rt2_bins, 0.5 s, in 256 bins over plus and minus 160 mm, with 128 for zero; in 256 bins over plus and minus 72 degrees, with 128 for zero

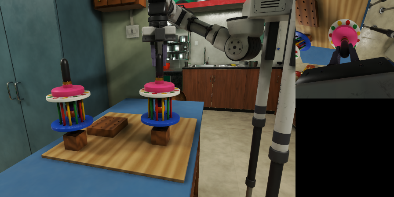R 531 194 1123, 0 0 -100, -92 -39 0, 26. Base. Camera 351 862 1172, 31 -92 -25, -95 -31 -4

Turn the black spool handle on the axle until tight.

0 128 128 128 128 127 128 168 128 128 128
